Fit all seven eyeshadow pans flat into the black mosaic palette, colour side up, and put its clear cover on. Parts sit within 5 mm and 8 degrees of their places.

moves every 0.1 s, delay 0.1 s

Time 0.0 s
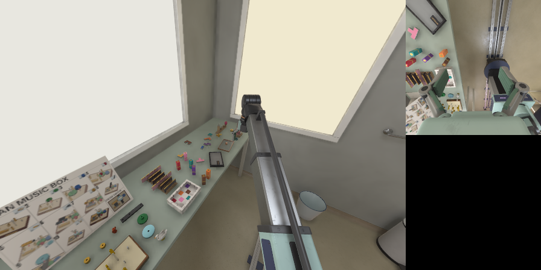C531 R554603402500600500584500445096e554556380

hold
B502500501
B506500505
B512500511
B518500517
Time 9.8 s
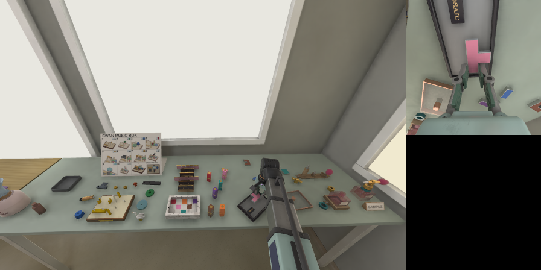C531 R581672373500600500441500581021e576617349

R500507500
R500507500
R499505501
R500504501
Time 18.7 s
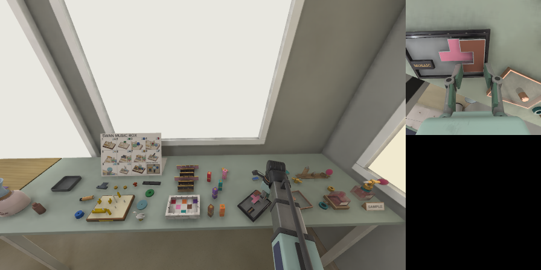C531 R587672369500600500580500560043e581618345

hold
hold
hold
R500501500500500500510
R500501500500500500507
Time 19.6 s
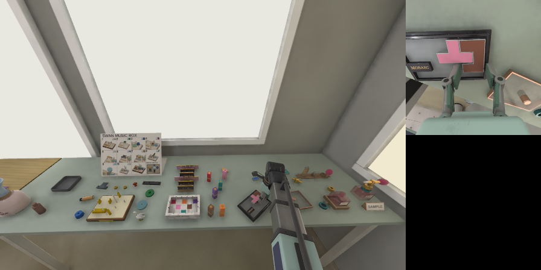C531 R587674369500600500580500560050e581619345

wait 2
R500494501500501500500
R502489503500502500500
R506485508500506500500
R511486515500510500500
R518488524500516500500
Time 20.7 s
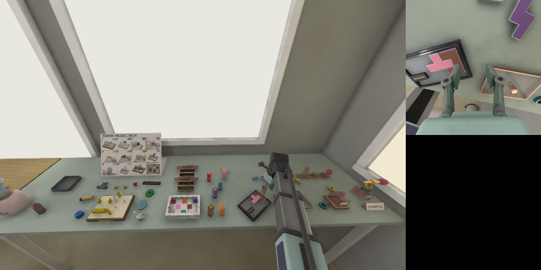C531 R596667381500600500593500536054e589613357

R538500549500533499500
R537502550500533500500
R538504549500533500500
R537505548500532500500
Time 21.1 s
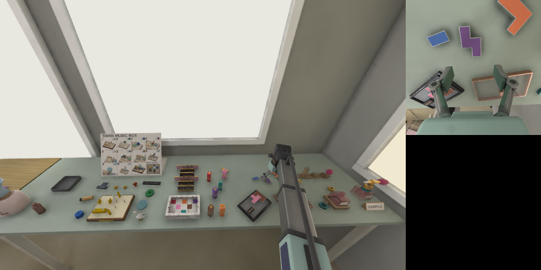C531 R610667399500600500600500495079e601612376

R535506545500530500500
R530506539501526500500
R524506531501521499500
R516506521500515499500
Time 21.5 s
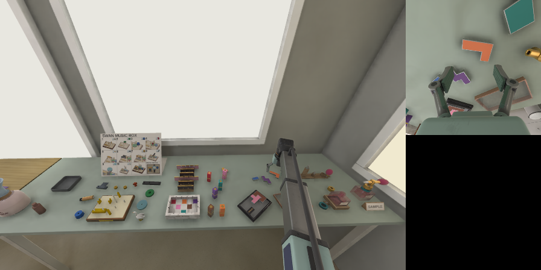C531 R623669416499600500591500458079e614614393

R510505514500509500500
R506504507500504500500
hold
hold
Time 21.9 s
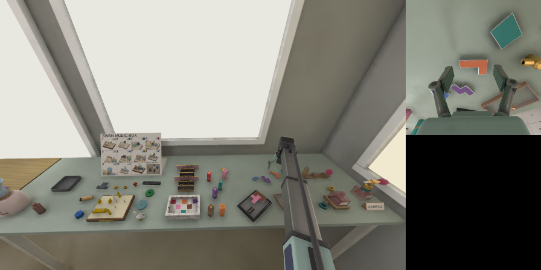C531 R627671422500600500584500445079e618616399

hold
R500504500
R500508500
R500513500
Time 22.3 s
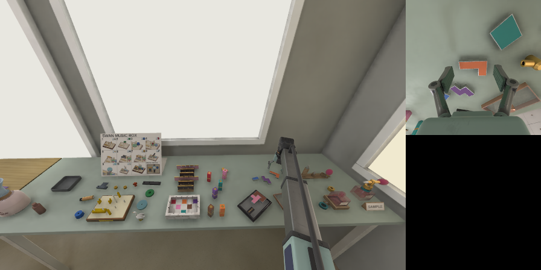C531 R628672422500600500584500445079e618616399

R499515500
R499513500
R500509500
hold
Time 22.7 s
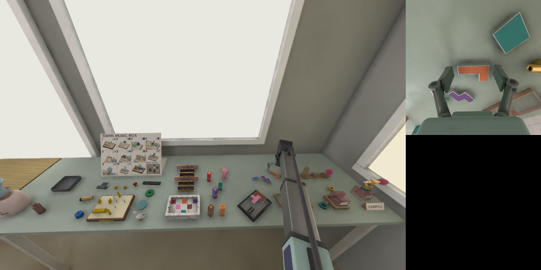C531 R627677422500600500584500445079e618620399

R500502500
hold
R500500500500501500482
hold
hold
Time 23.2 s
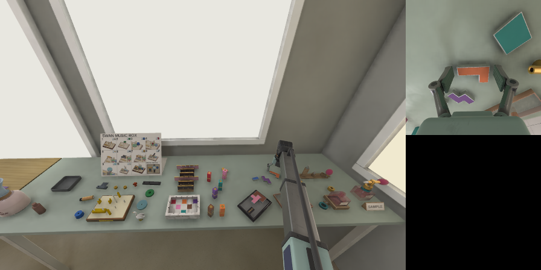C531 R627677422500600500583500445079e618621399

hold
hold
hold
hold
R500500500500500500495
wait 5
R499494500
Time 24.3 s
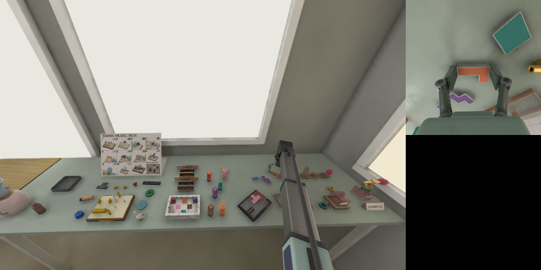C531 R628677422500600500583500444065e618621399

R498488498500502500500
R495481493500507500500
R491479486500513500500
R485480477500521500500
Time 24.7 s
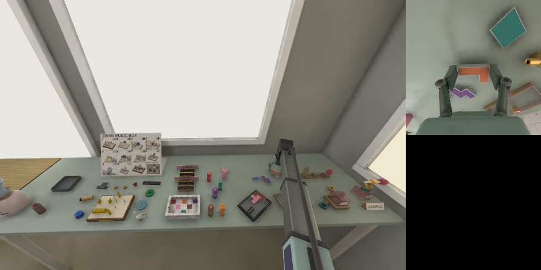C531 R626673421500600500580500440065e618618398

R479483469500528500500
R474486462500535500500
R471489457500540500500
R469494454500543500500
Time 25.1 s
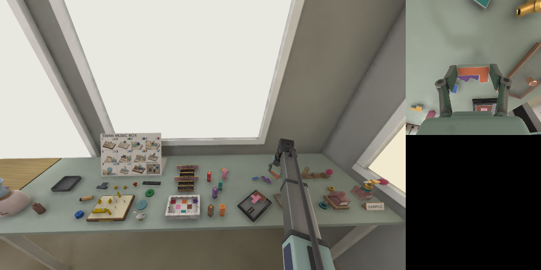C531 R618667409500600500553500415065e611612388

R469498453500544500500
R468500453500544501500
R468502453500544501500
R468503453500544500500
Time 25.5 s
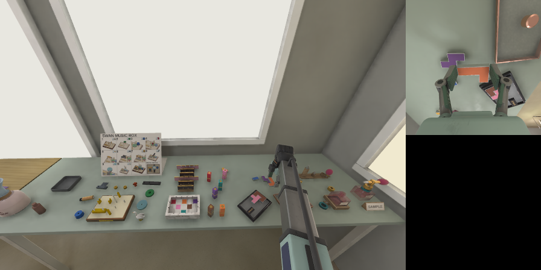C531 R607666392500600500500500400065e600611370

R469505453500544500500
R470506454500543500500
R471507457500541501500
R475507464499535501500
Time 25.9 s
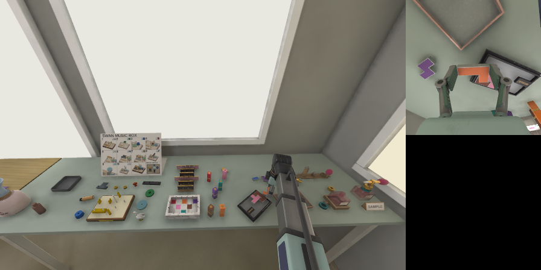C531 R595668374500600501447501415065e589613352

R480506470499529501500
R486506479499520500500
R491506487500513500500
R495504494
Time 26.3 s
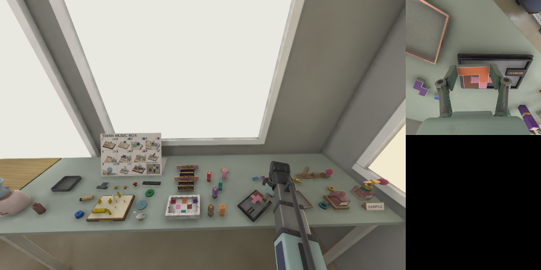C531 R588670364500600500422500438065e582615341

R498502498500503500500
hold
hold
hold
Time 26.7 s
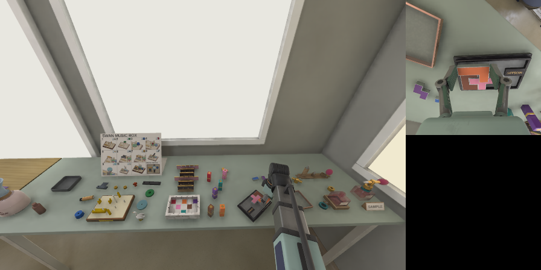C531 R588671363500600500419500441065e581616339

R500501500
R500503500
R500504500
R500505500
R499504500
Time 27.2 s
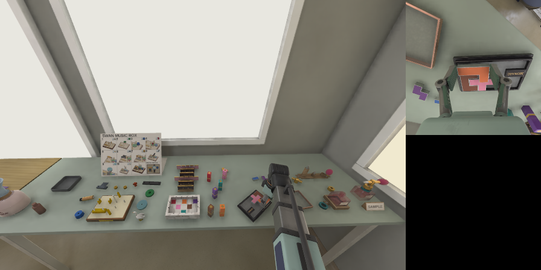C531 R587672363500600500419500441065e581617339

R499502501
R499502501
R500504501
R500505501
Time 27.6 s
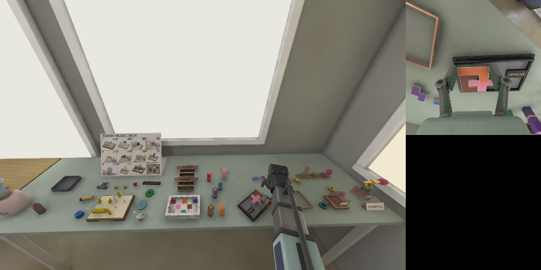C531 R587673363500600500419500441065e580618340

R500505501
R500504501
R501503501
hold
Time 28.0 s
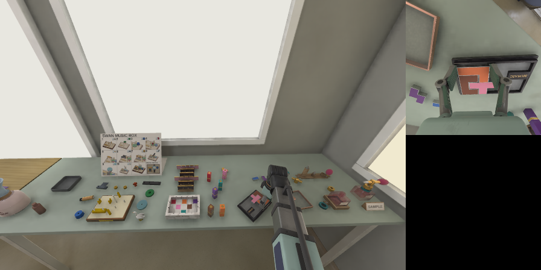C531 R587675364500600500419500441065e580619340

hold
hold
R500500500500500500510
R500500500500500500507
hold
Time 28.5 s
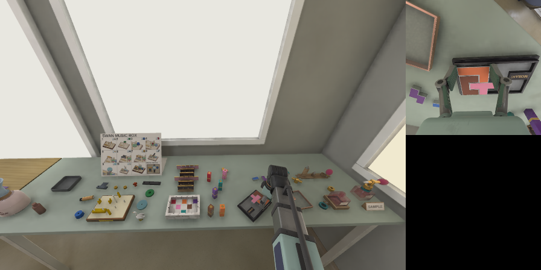C531 R587675364500600500419500441065e581620340

hold
hold
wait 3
R500493501
R502486502500499500500
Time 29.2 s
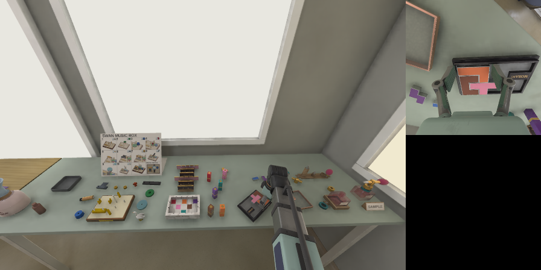C531 R587675364500600500419500441072e581620340

R507483508500496500500
R514484514500493500500
R522487524500489500500
R530489532500485500485
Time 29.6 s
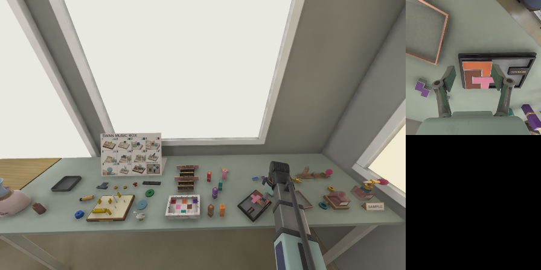C531 R590670366500600500422500438072e583615343

R537492540500481500500
R543494545500478500500
R545496548500477500500
R546497549500476500500
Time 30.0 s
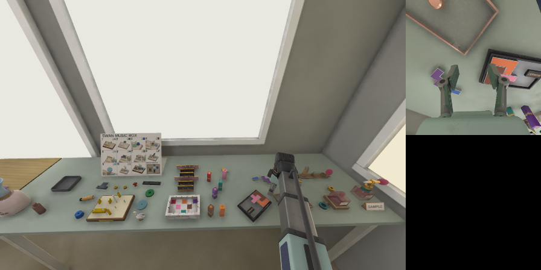C531 R602666380500600500438500422057e594612357

R546499550500476500500
R546501549500476499500
R546502549501476499500
R545503549501476500500
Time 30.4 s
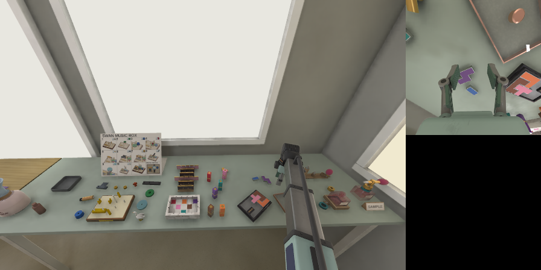C531 R620666398500600499464499407057e610611375

R545504548500477500500
R542506546500478500500
R536507539500481499500
R530507531501485500500
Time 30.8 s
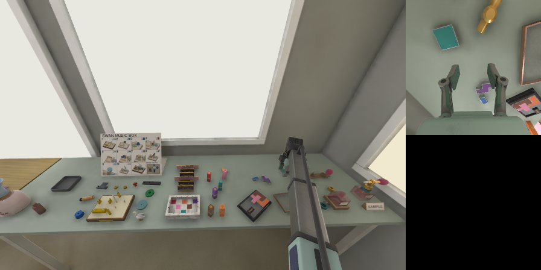C531 R636667416500600499493499400057e626612393

R520506521501489500500
R513506514500493500500
R506504507
hold
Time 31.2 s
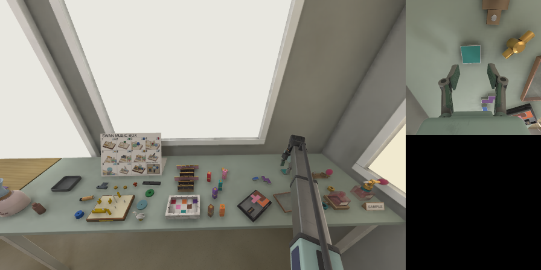C531 R645670425499600500509500400057e634614403

hold
hold
R500505500
R500509500
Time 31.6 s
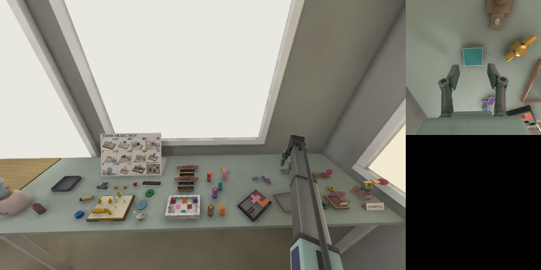C531 R645670426500600500510500401057e635615403

R500514500
R501515500
R500513500
R500509500
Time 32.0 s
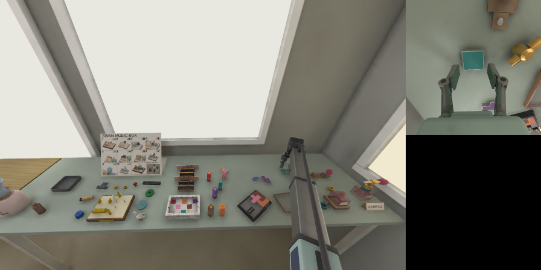C531 R645675426500600500510500401057e635619403

hold
R500502500
R500501500500501500482
hold
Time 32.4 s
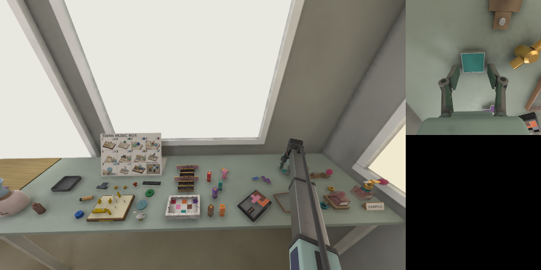C531 R645677426500600500510500401057e635621403

hold
hold
hold
hold
R500500500500500500495
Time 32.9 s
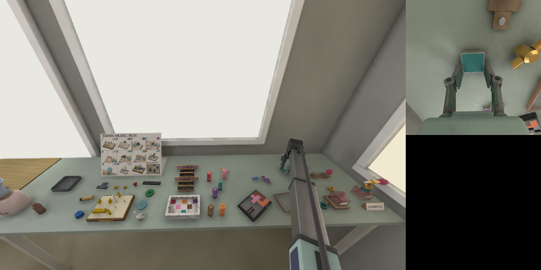C531 R645677426500600500509500400043e635621403

hold
hold
R499493499
R498487498500499500500
R492481492501498500500
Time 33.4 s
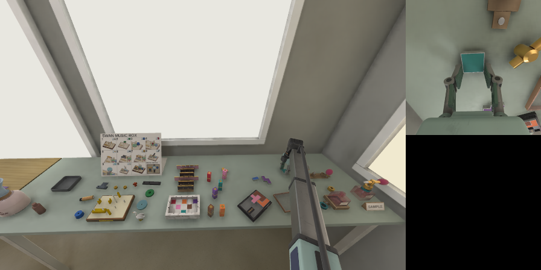C531 R645676425500600500509500400043e635620403

R485479486500497500500
R475481476500495500500
R467484469500493500500
R458489461500491500500
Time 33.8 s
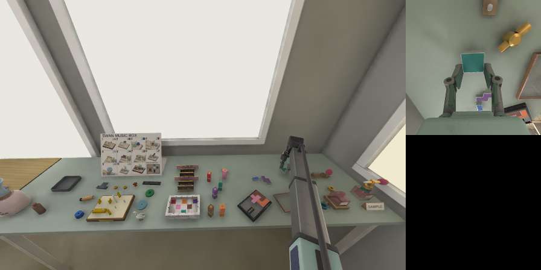C531 R639669420500600500514500401043e630614399

R453491456500490500500
R450494452500490500500
R449496451500489500500
R449498451499489500500
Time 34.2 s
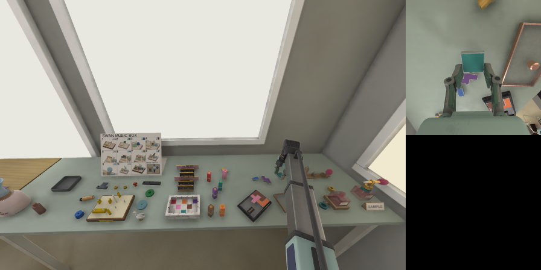C531 R622665403500600500526500404043e614611382

R449499452499489500500
R449501452500490501500
R449502452500490501500
R449503452500490501500
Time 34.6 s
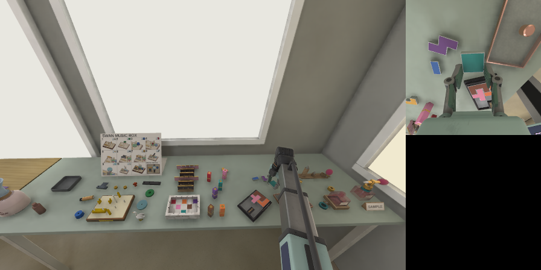C531 R603665385500600500539500408043e597611364

R449504452499490500500
R450505453499490500500
R453506455500490500500
R460507462500491501500
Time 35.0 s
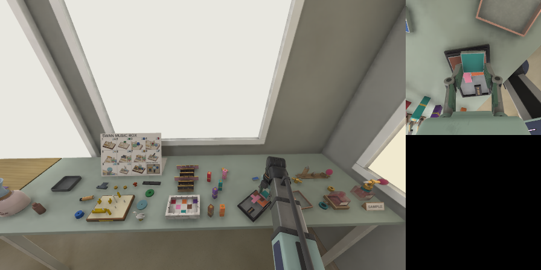C531 R584667368501600500551500414043e580613346

R468507469500493501500
R477507479499495501500
R485505486
R493503494500499500500
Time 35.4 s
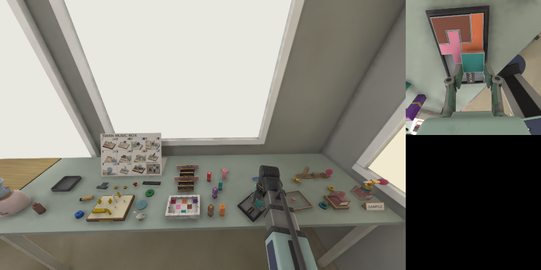C531 R573669357500600500558500419043e569615333

R497501498
hold
R500500500
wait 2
R500501500
R500503500
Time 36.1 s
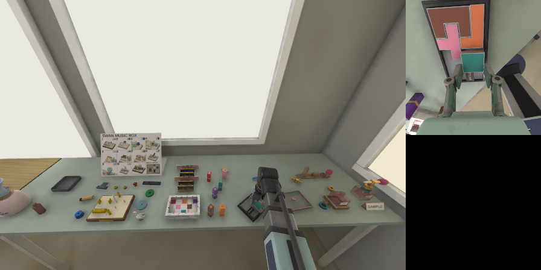C531 R571670356500600500558500419043e567616332

R500506500
R500508500
R500508500
R500507500
